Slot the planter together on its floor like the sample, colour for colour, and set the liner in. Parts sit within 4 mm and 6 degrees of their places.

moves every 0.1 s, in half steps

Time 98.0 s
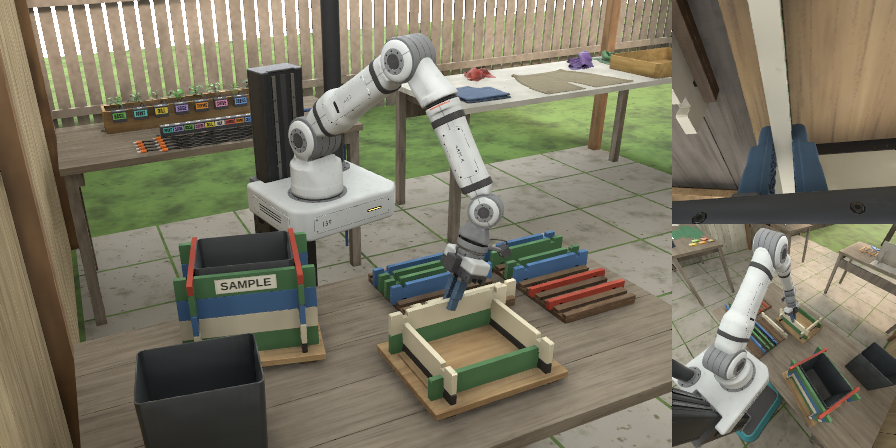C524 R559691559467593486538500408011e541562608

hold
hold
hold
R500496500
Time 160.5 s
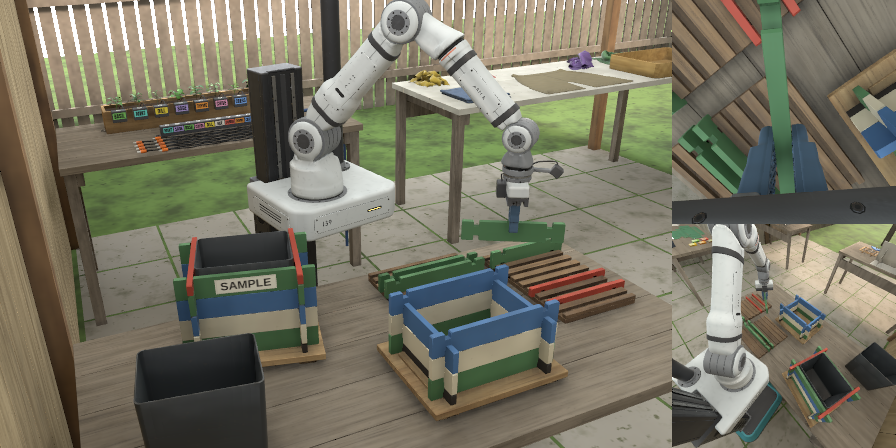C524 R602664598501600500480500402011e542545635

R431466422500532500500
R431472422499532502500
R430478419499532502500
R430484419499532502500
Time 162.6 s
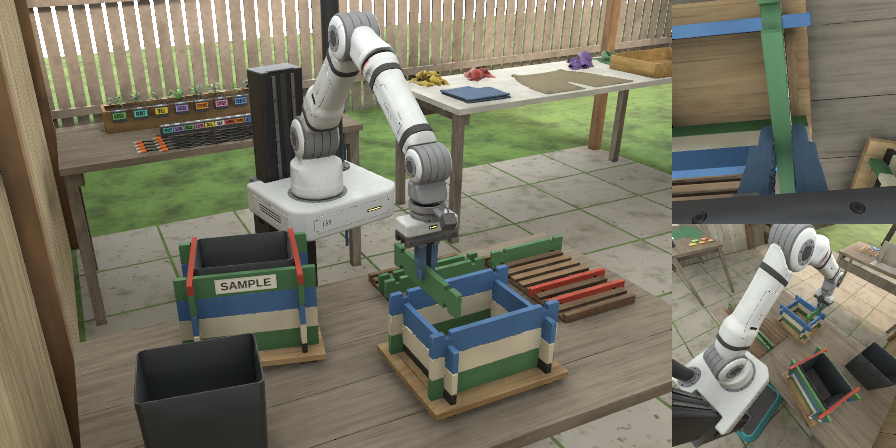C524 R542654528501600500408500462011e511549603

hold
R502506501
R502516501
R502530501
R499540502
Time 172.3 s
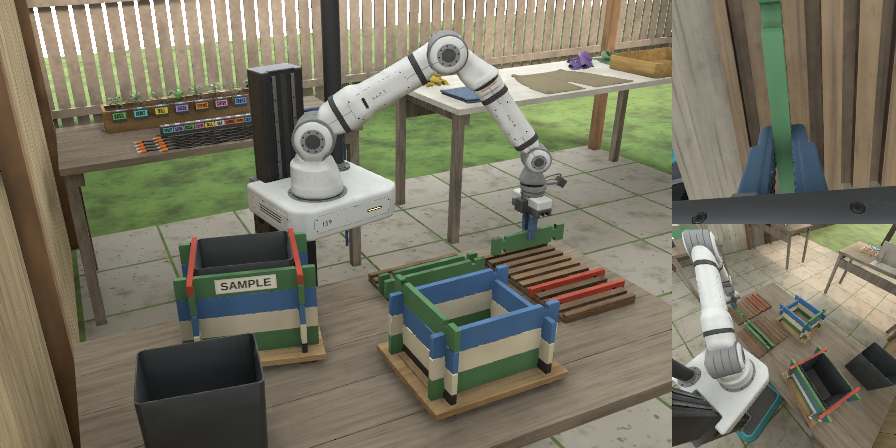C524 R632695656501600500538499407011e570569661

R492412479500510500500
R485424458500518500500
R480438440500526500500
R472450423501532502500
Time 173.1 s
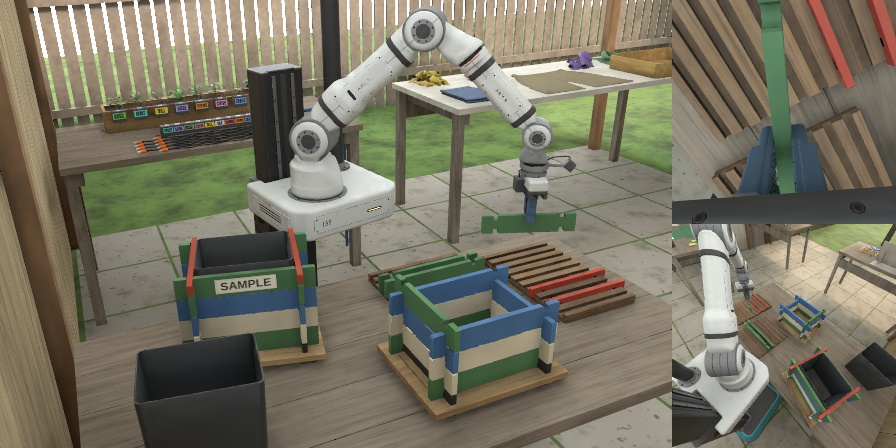C524 R622672627501600500495500400011e555552648

R470462410498538499500
R468462410499538502500
R468462410499538502500
R468462410500538500500
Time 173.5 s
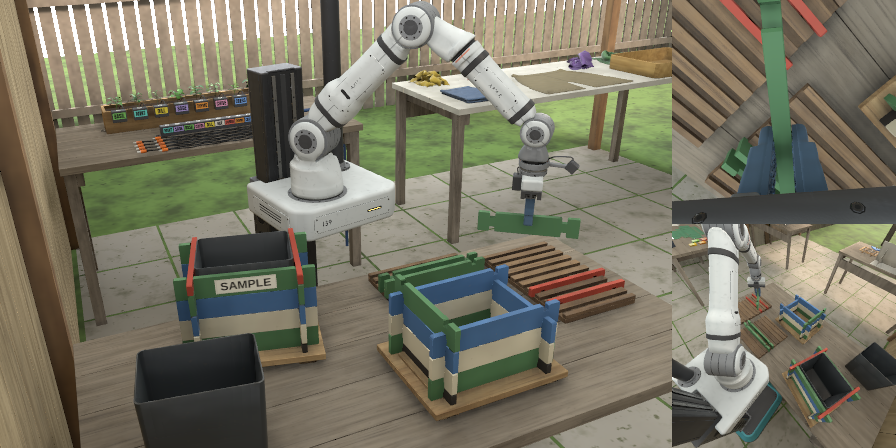C524 R615664607500600500468500405011e549549639

R467462411498538499500
R467462411498538499500
R470464410500538500500
R468468410500538500500
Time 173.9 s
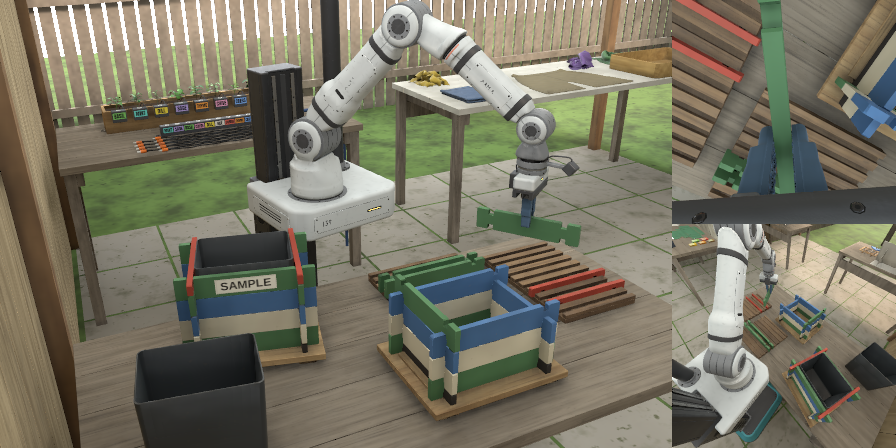C524 R609656588501600500442501418011e543547632

R468472410499538502500
R467480411499538502500
R469488412500538500500
R468494410498538499500
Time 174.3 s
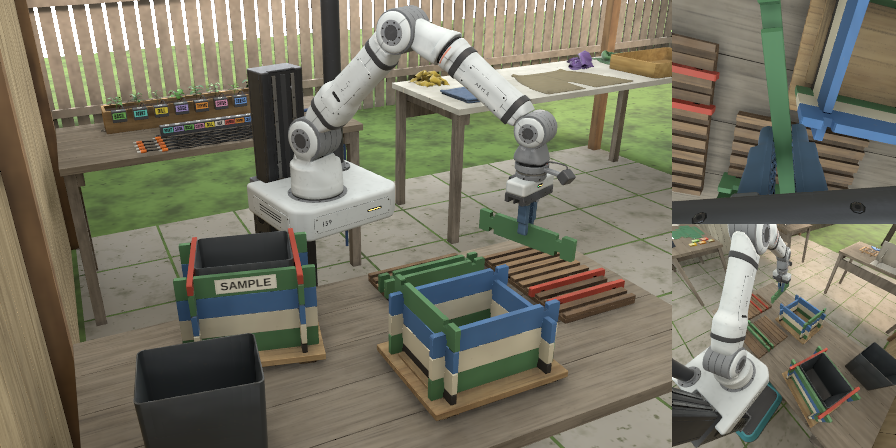C524 R602652569501600500422501438011e539549623

R467500411498538499500
R471504421500534500500
R476508433500528500500
R483508451498520499500
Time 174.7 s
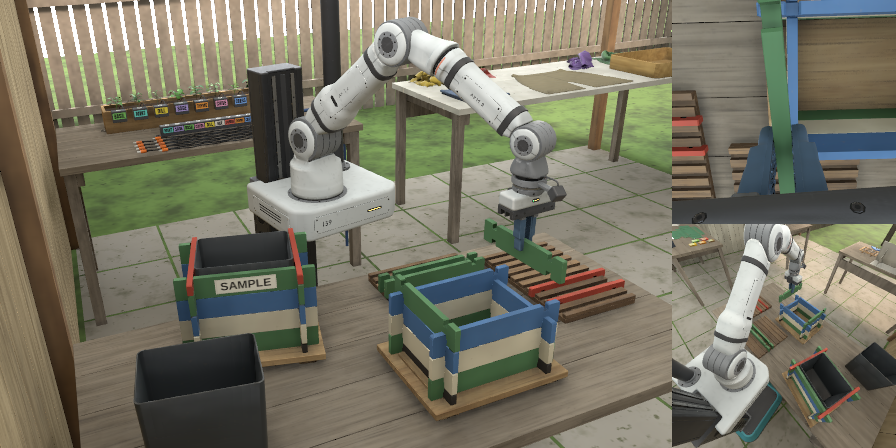C524 R596654553501600500409501458011e538554614

R489506472498512499500
R495502488500506500500
hold
hold
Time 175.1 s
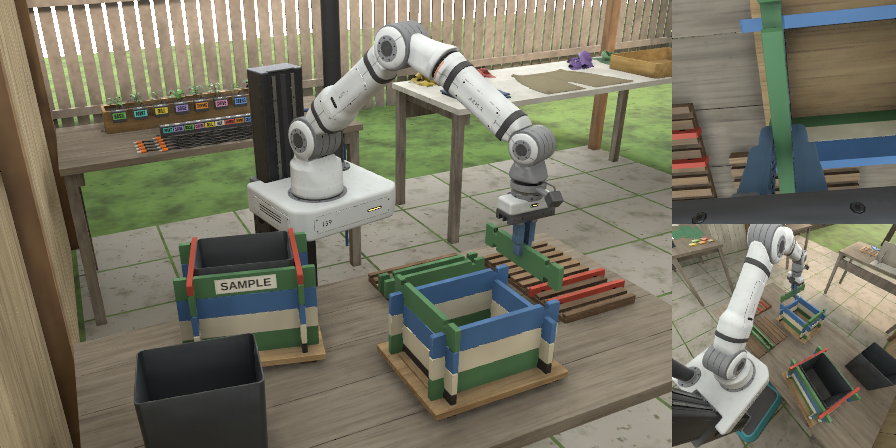C524 R595654550501600500408501462011e537556612

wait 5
R501498502
hold
hold
hold
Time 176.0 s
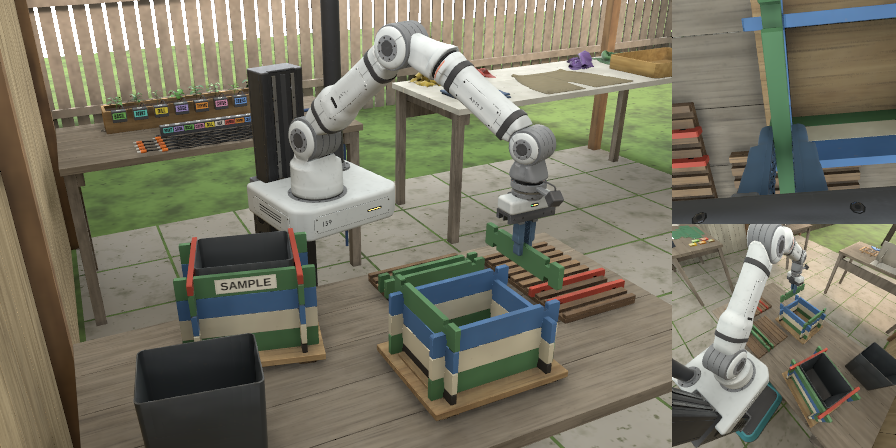C524 R595654550501600500408501462011e537556612

R498508499
R498516499
R498530499
R500540500
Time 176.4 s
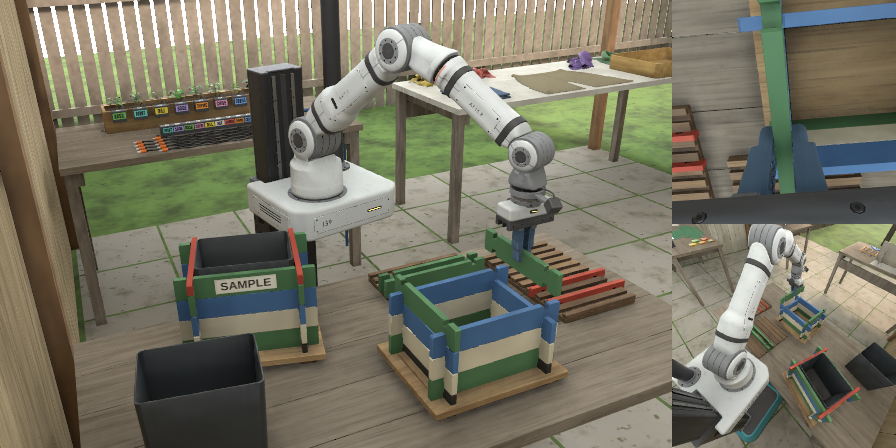C524 R595659550501600500408501462011e538557611

R499544502
R500540500
R500534500
R500528500
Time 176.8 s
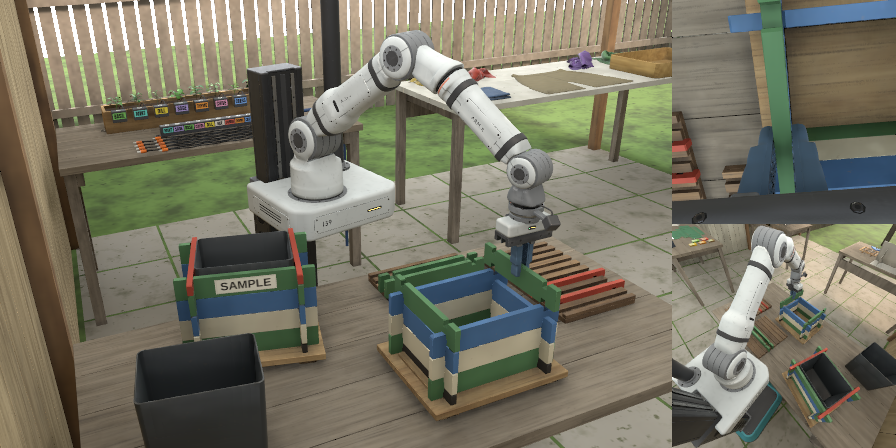C524 R595667550501600500408501462011e540561609

R499524502
R499522502
R500520500
R498516499
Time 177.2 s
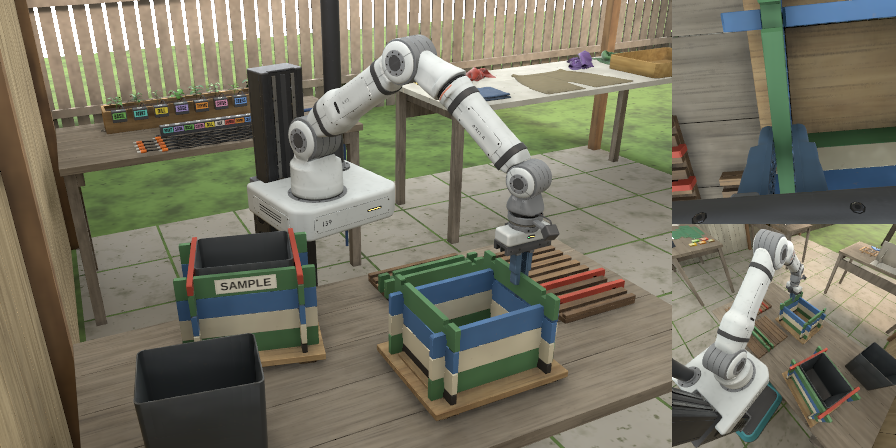C524 R595672550501600500408501462011e541563608

R498510499
R500506500
hold
hold
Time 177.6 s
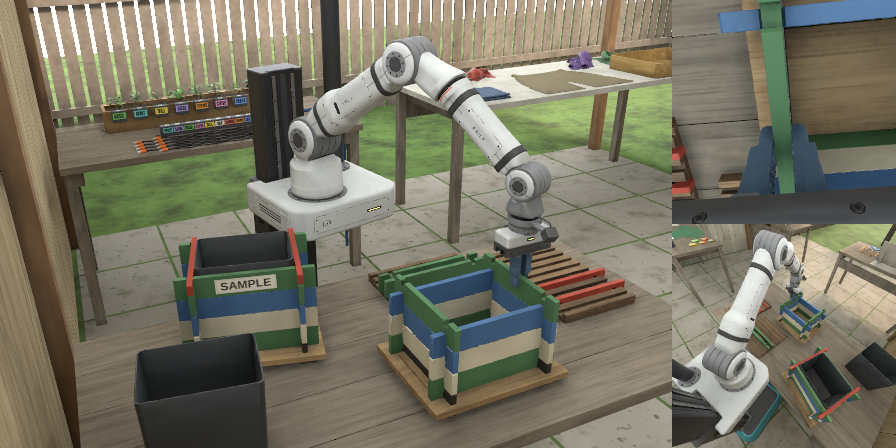C524 R595673550501600500408501462011e542564607

R500504500500500500513
hold
hold
hold
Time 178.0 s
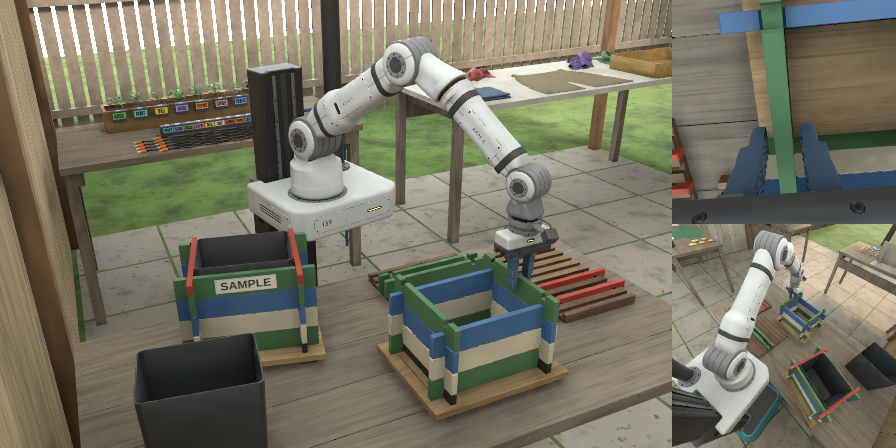C524 R595674550501600500408500462024e542564607

R499492502
R499482502
R499464502
R499444504500498500500
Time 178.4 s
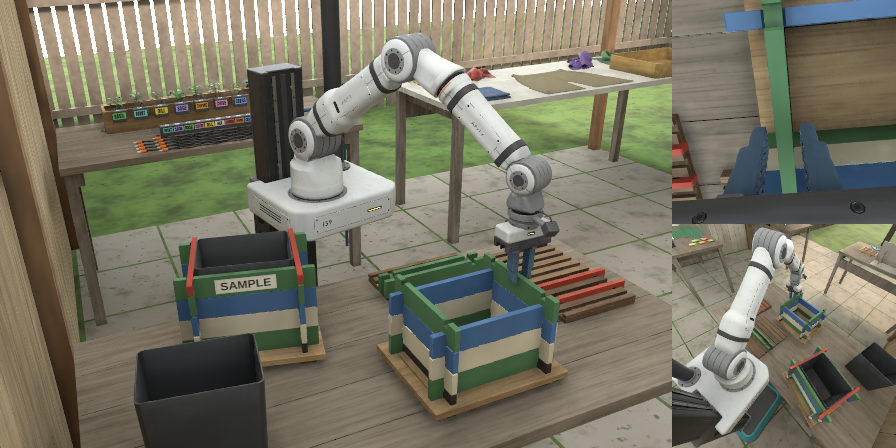C524 R595668550501600500408501461024e541562608

R497434512500494500500
R493440525502488501500
R488458542503478503500
R484480556503470503500
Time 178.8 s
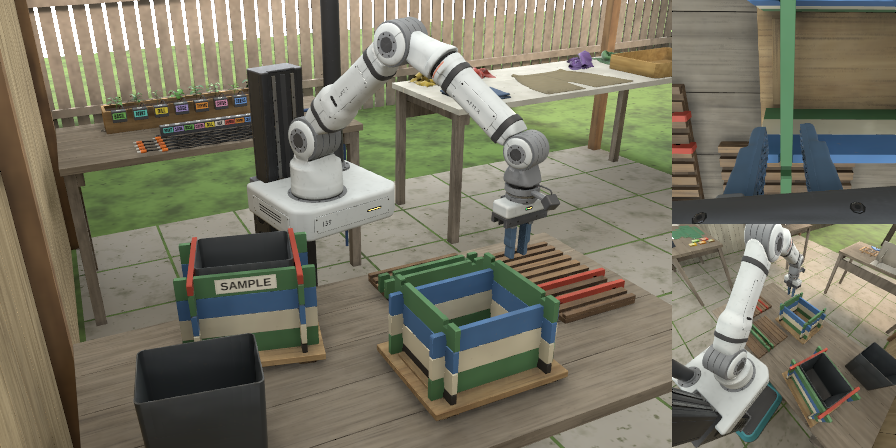C524 R593658557500600501413500450024e537554614

R479494565503466503500
R478500569503466503500
R478502571503464503500
R478504571505464504500
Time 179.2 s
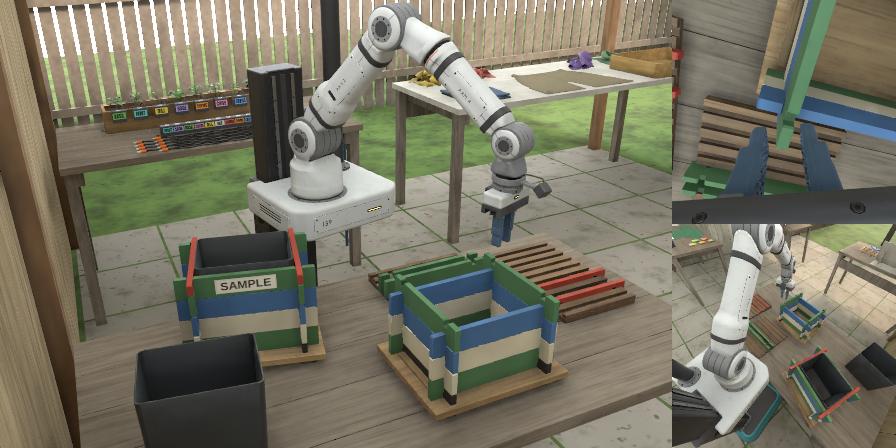C524 R589658572497600502429500430024e534547621

R478504571505464504500
R480504569503464503500
R478504569503464503500
R478506571503464505500
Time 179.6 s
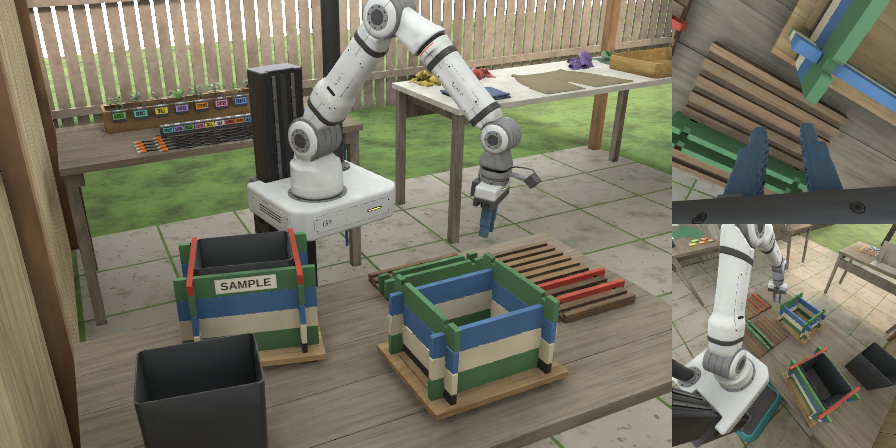C524 R584659586494600504450500413024e532541629

R478510569503462505500
R478514569503462505500
R478518569503464505500
R478522569501464504500
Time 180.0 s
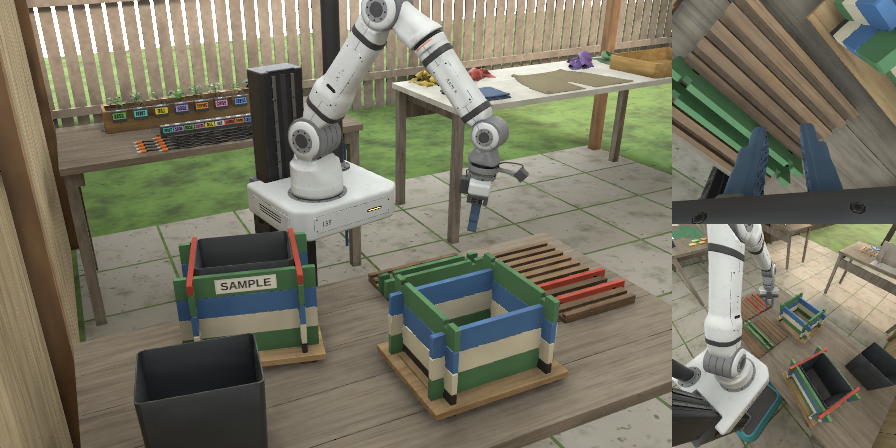C524 R580662599490599503472500404024e531538635

R478522569501464504500
R478522571501464504500
R478522569501464504500
R479522567501464504500
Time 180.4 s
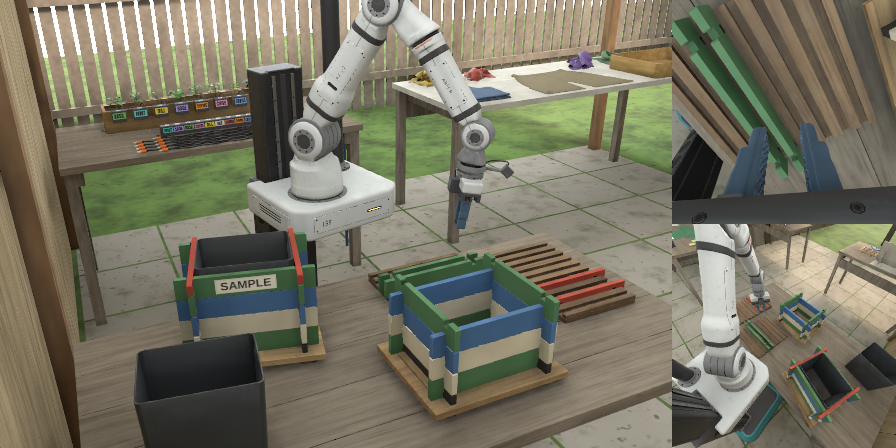C524 R575667614486599499499499400024e532536642

R479522567501464504500
R478522569501464504500
R479522565501466504500
R483518558499470504500
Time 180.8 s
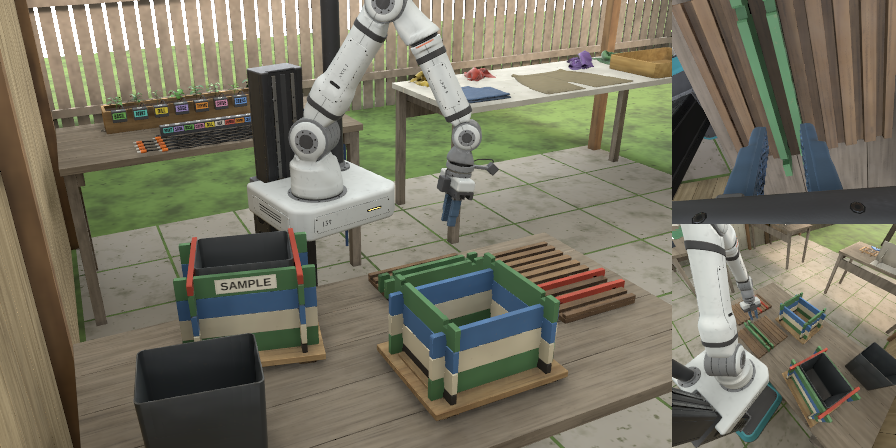C524 R570672630483598495528500404024e533535649

R487514544499476502500
R492510529499484502500
R494506515501492502500
R498502506
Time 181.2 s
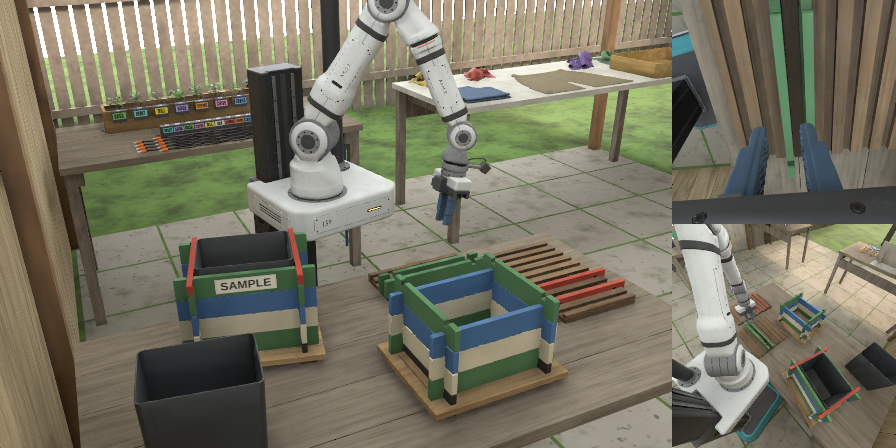C524 R568674635482598493538500408024e535535653

hold
hold
R496508499
R492522498
R487542494
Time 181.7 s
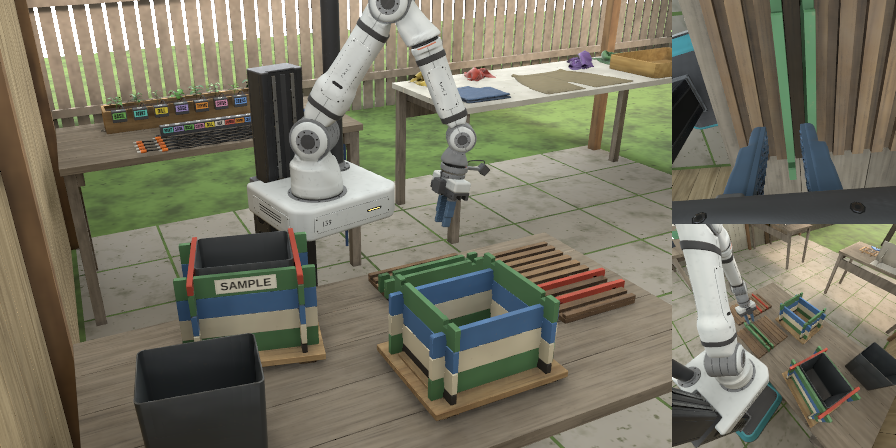C524 R567676635483598493538500407024e536536652

R481560493
R476576491
R474584490
R476582491
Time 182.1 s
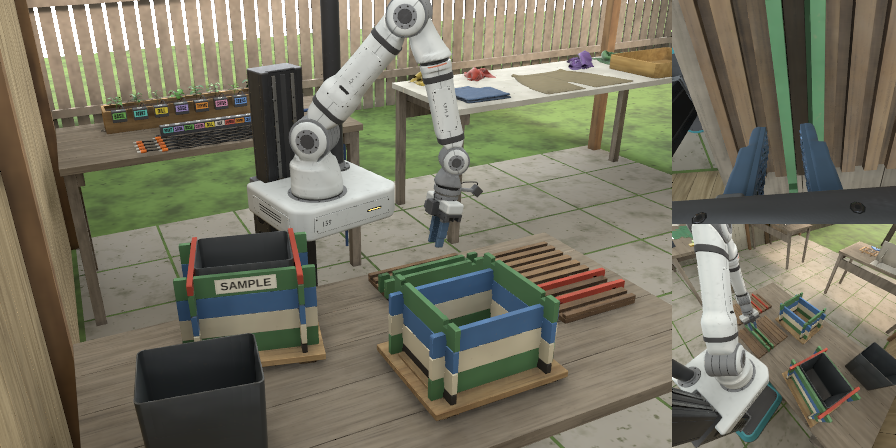C524 R563689634482598493538500407024e547545646

R479576492
R485564494499498498500
R491548495
R494530498500500500500
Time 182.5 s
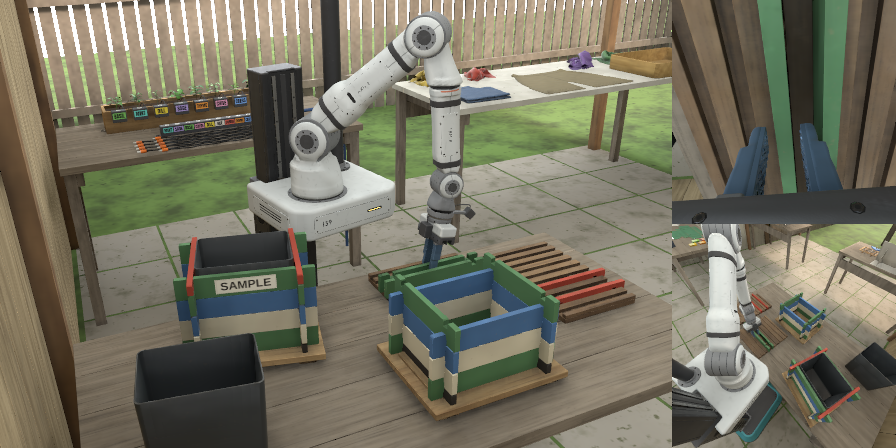C524 R560705632483598493539500408024e557556641

R498516499
R500506500
hold
hold
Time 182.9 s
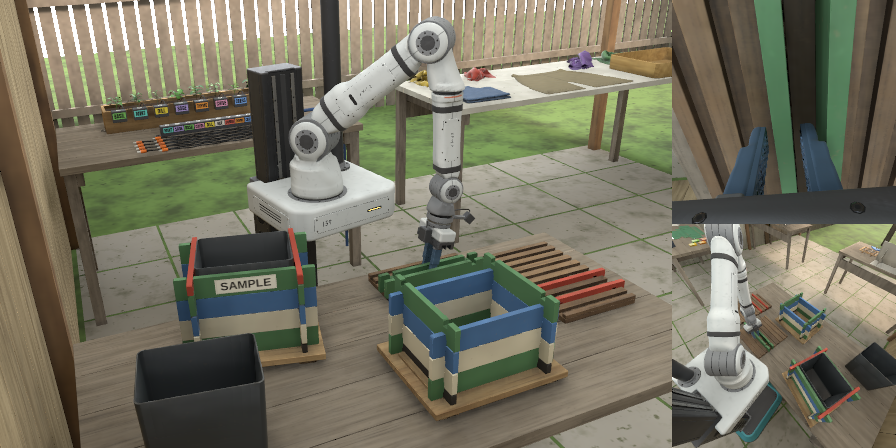C524 R559708632483598493538500408024e558558640

R500500500500500500476
hold
hold
hold
hold
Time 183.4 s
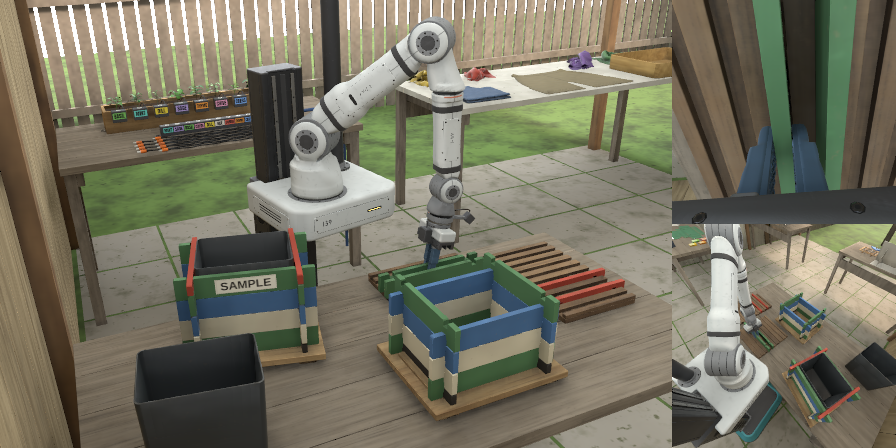C524 R559708632483598493538500408012e558558640

hold
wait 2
R500486500
R500472500
R498446499
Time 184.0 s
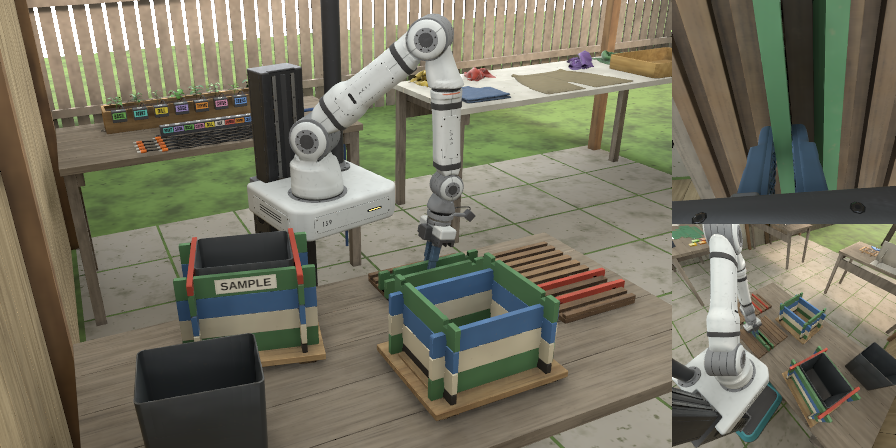C524 R559705632483598493538500408011e556555641

R499426498
R503410490
R505406476
R509412455
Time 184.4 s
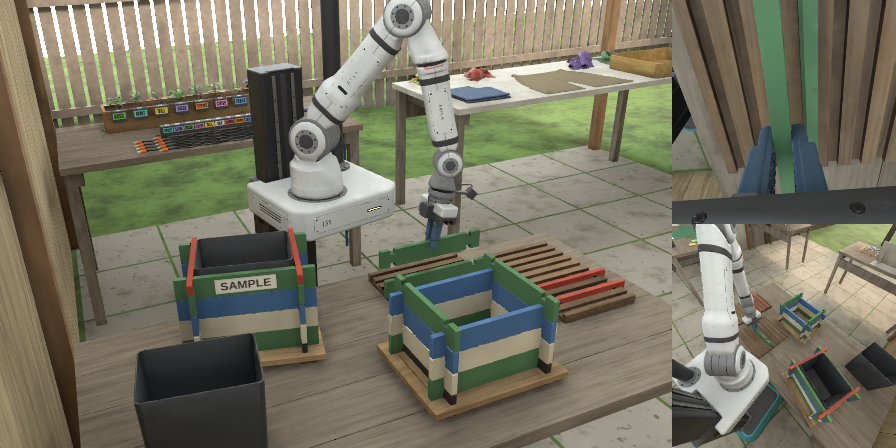C524 R560687629483598493538500408011e542542645

R514424435
R519434420
R520440410
R519442406
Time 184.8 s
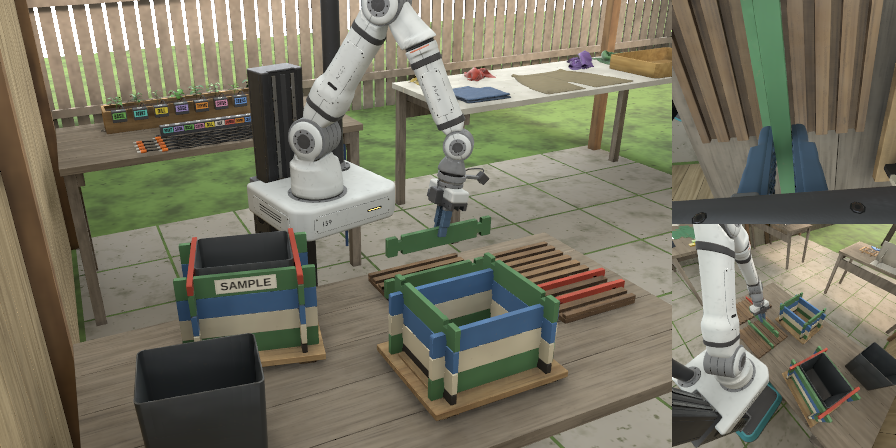C524 R563674616483598493538500408011e531536642

R520444404
R521444404
R521444404
R520446404
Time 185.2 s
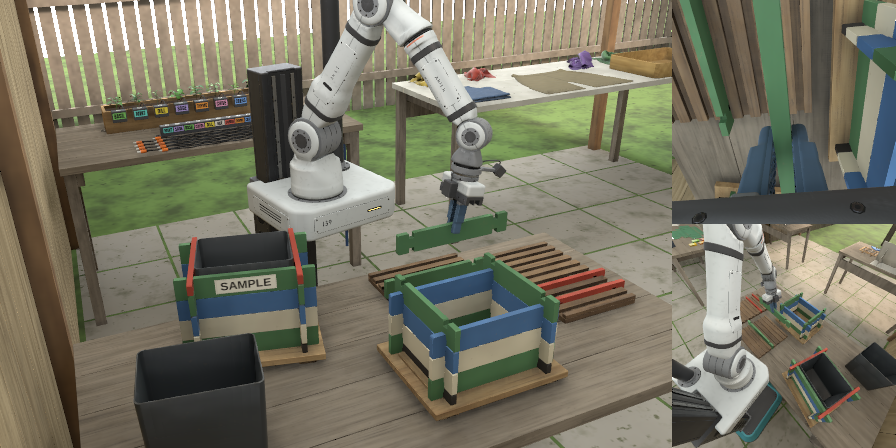C524 R568660593483598493538500408011e527535636

R520450402
R521460400
R524470396
R522478394
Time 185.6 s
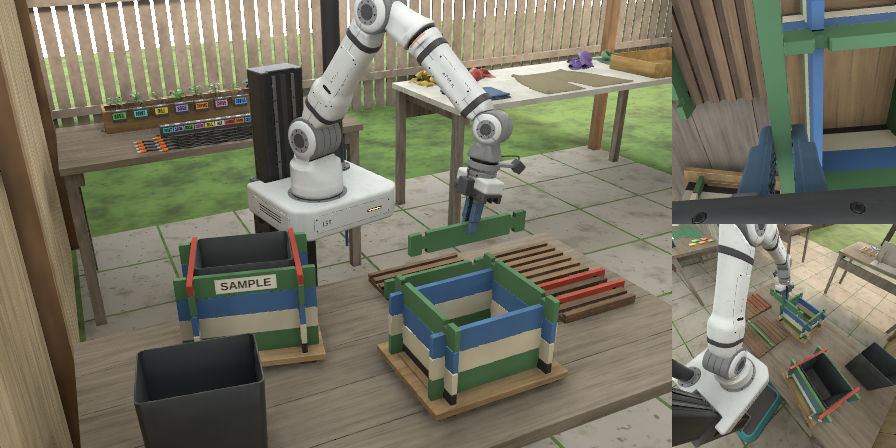C524 R572651571483598493538500408011e528540627

R523482392
R523484390
R523486390
R523486390
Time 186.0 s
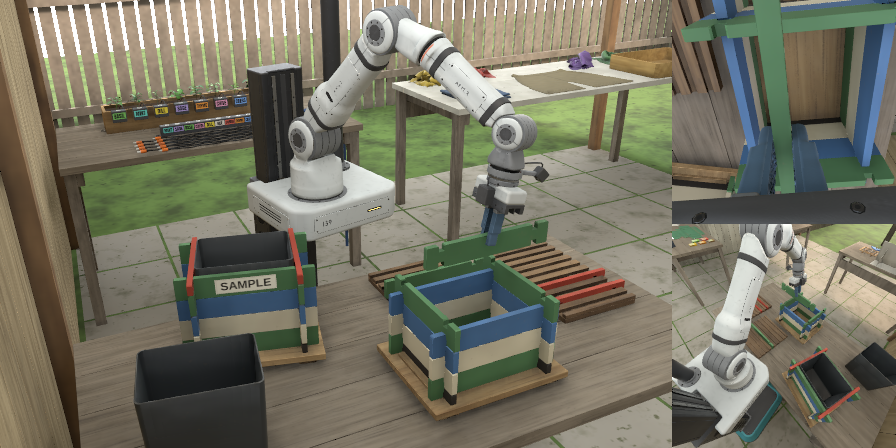C524 R577648551483598493538500408011e532550615

R522484394
R520486404
R518488418
R513490439
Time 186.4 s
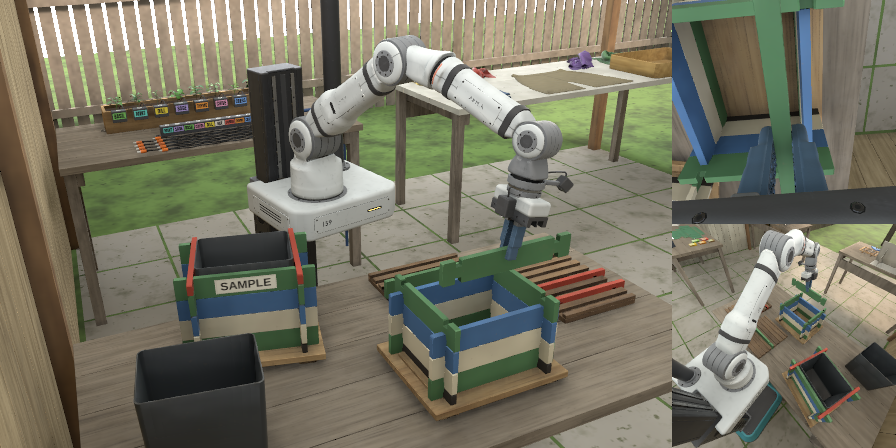C524 R582645527482598493538500408011e536564602

R509492463
R504496485
hold
hold
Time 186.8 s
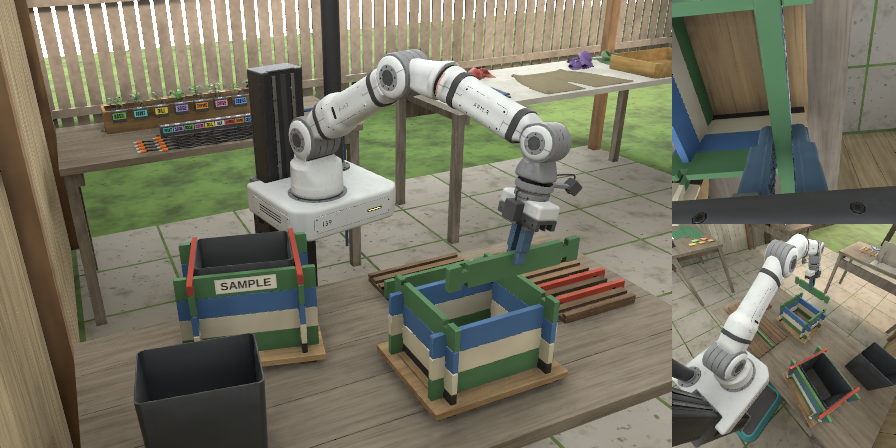C524 R583644522483598493538500408011e538569599

hold
R494504498
R488510497
R479522492
R472530490
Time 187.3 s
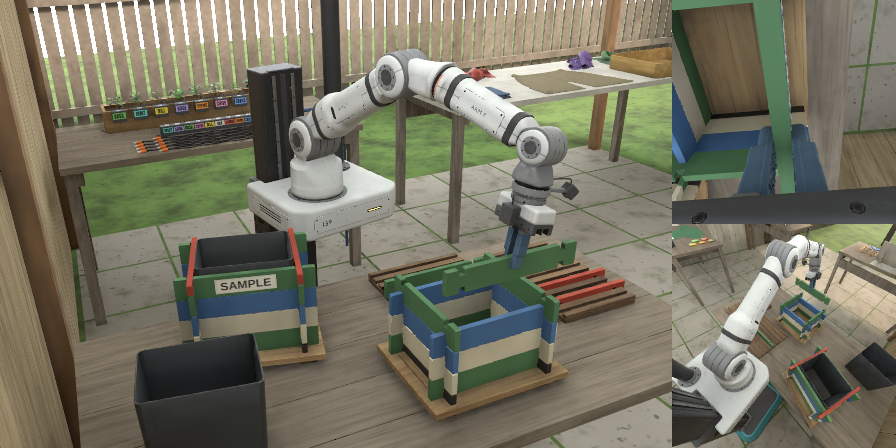C524 R582646522483598492539500408011e537569599

R472540490
R477544491
R487544496
R494538498
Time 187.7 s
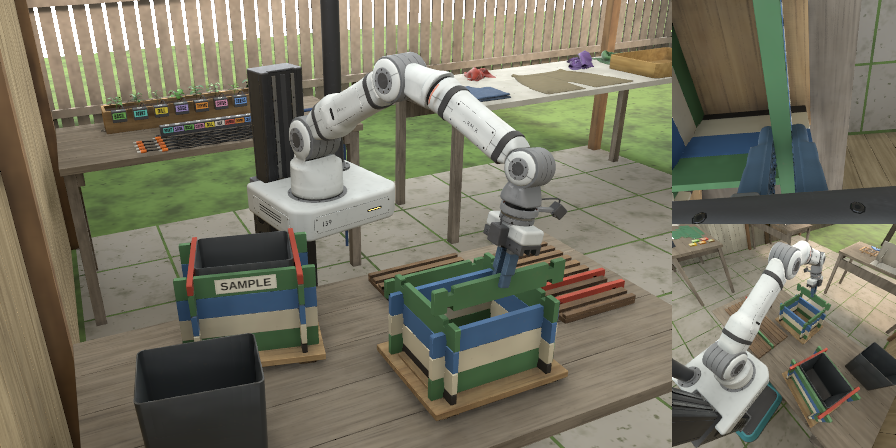C524 R576656520483598493538500408011e535570597

R498532499
R500528500
R499526502
R499524502
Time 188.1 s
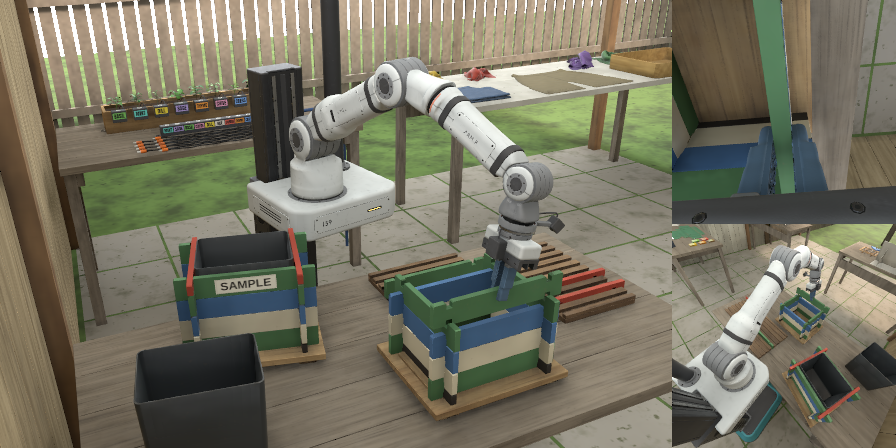C524 R576663519483598493538500408011e536573595

R500520500
R500516500
R500512500
R499508502
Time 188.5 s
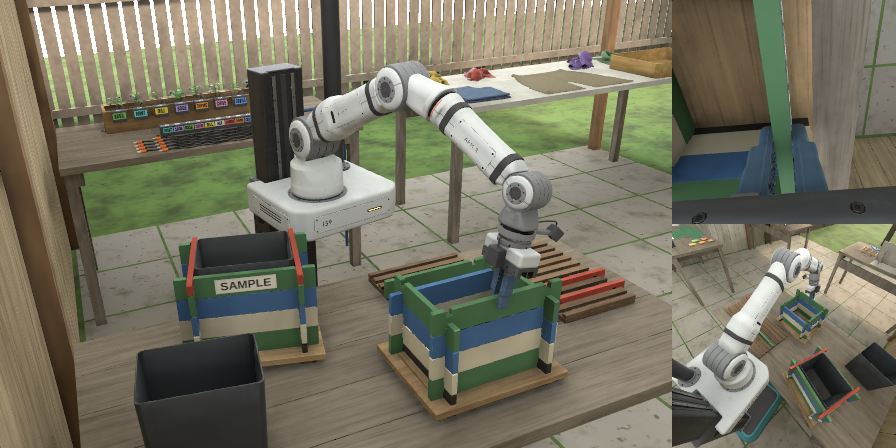C524 R576667519483598493538500408011e537574595

hold
hold
hold
R500500500
hold
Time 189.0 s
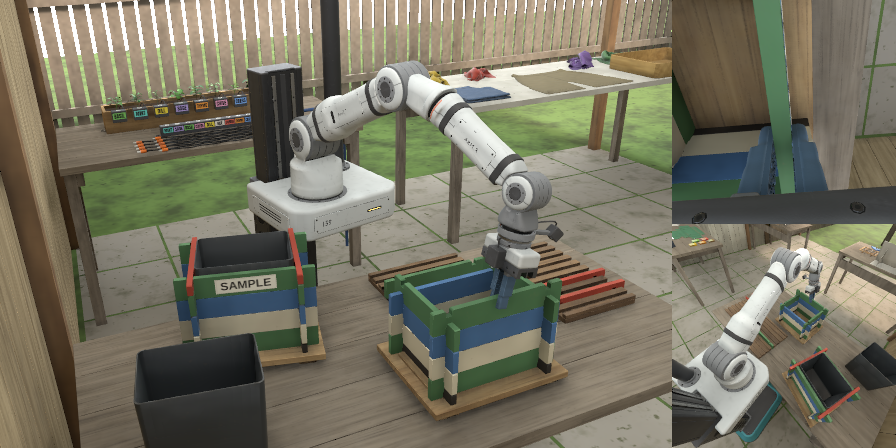C524 R576667519483598492538500408011e537574595

hold
hold
R500498500
hold
hold
hold
R500500500500500500512
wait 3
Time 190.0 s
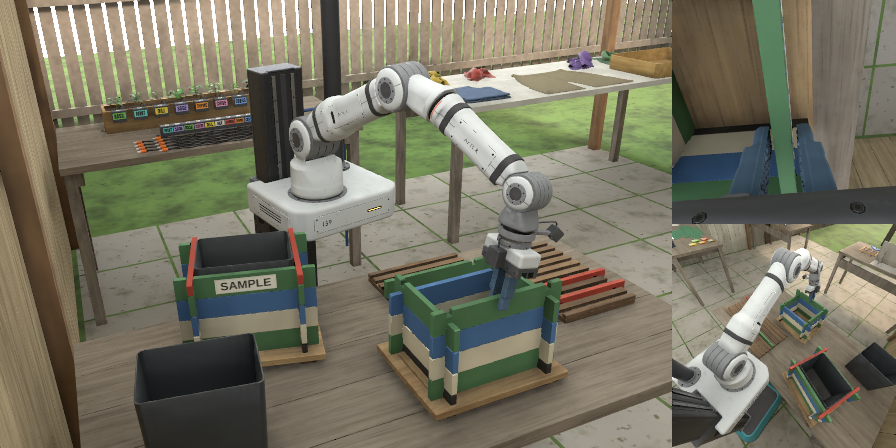C524 R576667519483598493538500408023e537575595

hold
hold
R499496502
R499488502
R499476502
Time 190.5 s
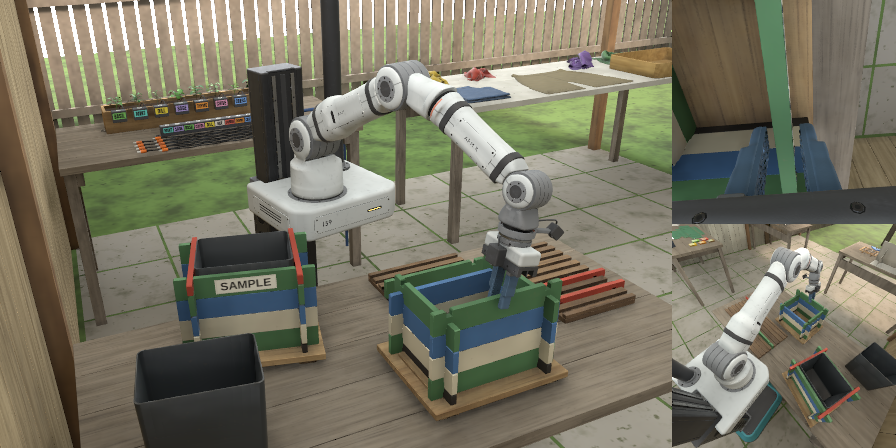C524 R576665520483598493538500408023e537574595

R499454504
R499438512
R495438532501500498500
R493450554501500496500
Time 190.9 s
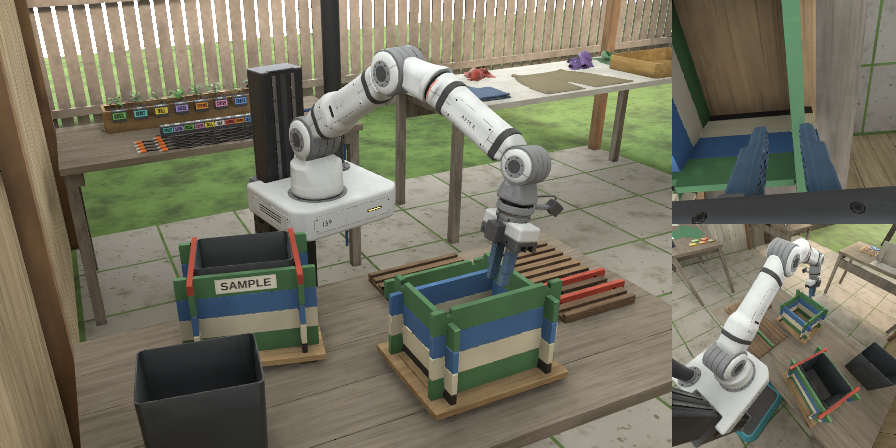C524 R575654524484598493538500408023e535567599

R490470576501500496500
R489488595501500496500
R488498605504500495500
R485502608504500495500
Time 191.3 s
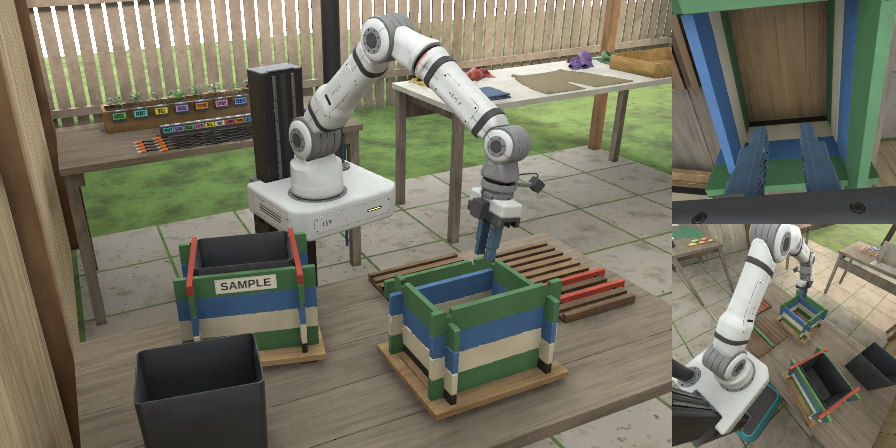C524 R573651544487599494538499408023e530551611

R485504608504500495500
R487504609504500495500
R488502607504500495500
R486502606504500495500
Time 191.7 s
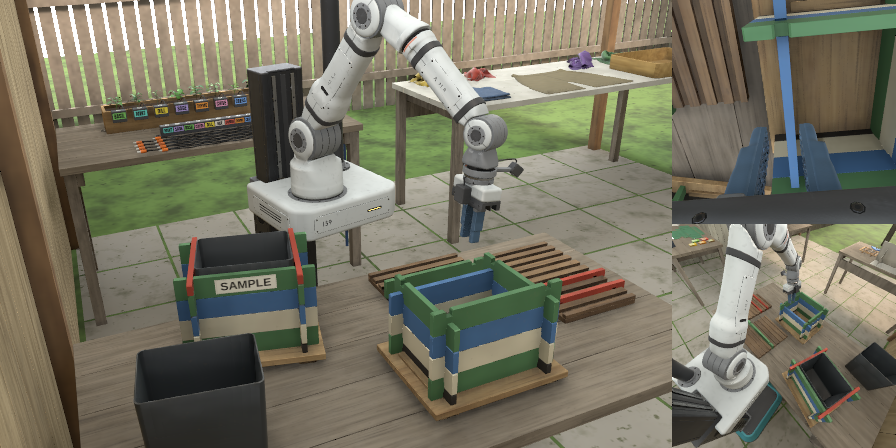C524 R570652567491599495539499408023e525540624

R488506607504500495500
R488512605504500495500
R487524602
R488534599503500497500
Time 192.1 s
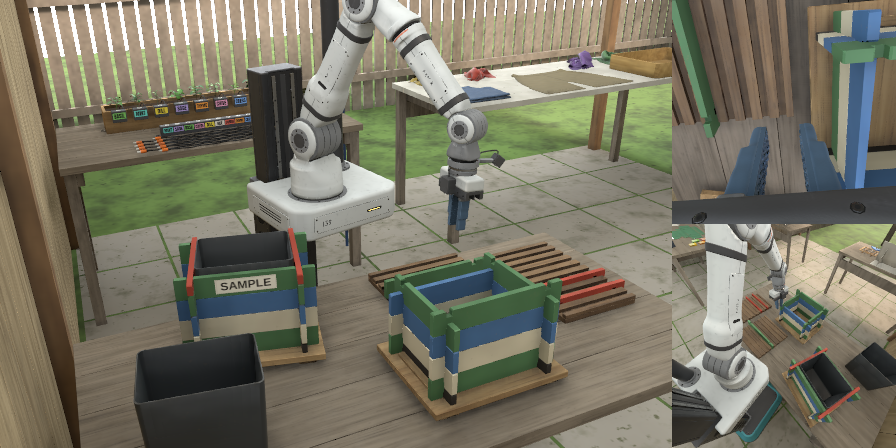C524 R567656590494600497539499408023e521533635

R489542597504500495500
R489546595504500495500
R489550595502500494500
R490550593502500494500
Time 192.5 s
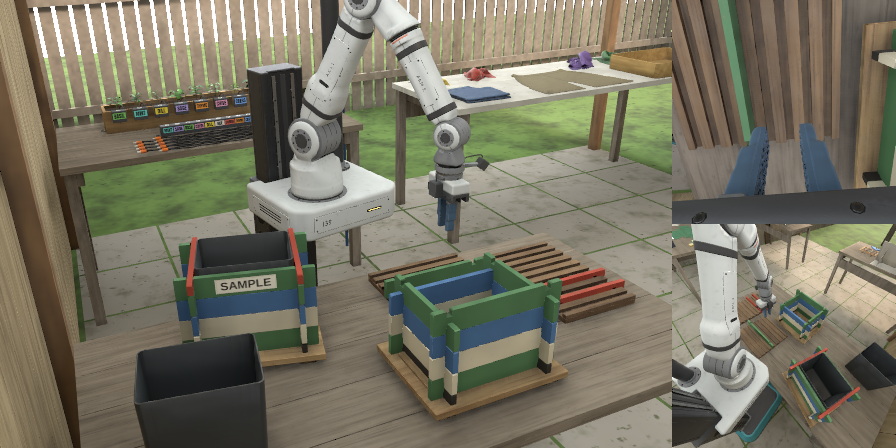C524 R565666610498600498538499408023e521532641

R488544584
R490536570503500497500
R494526548
R496516530
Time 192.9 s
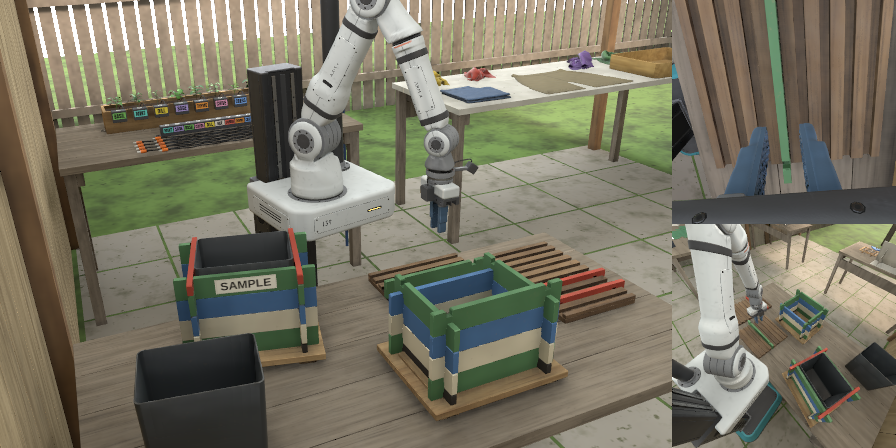C524 R563673623500600499538499408023e525532645

hold
R499502504
hold
hold
R500508500
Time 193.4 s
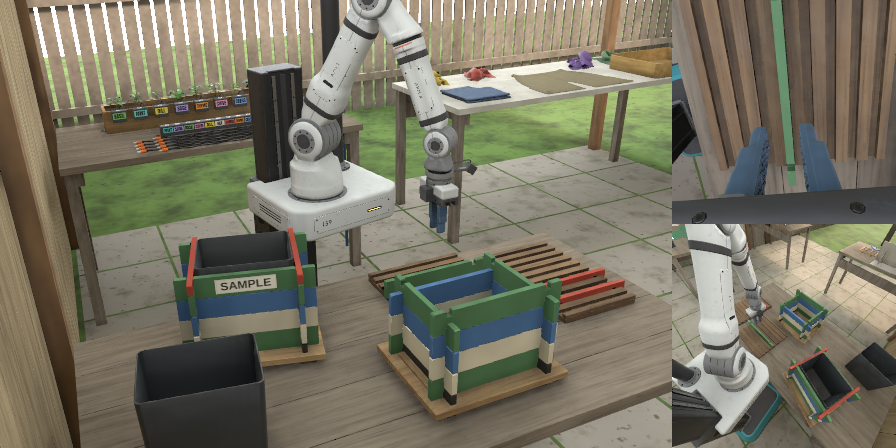C524 R563674624500600499538499408023e526532645

R500522500
R500544500
R500562500501500498500
R500576500
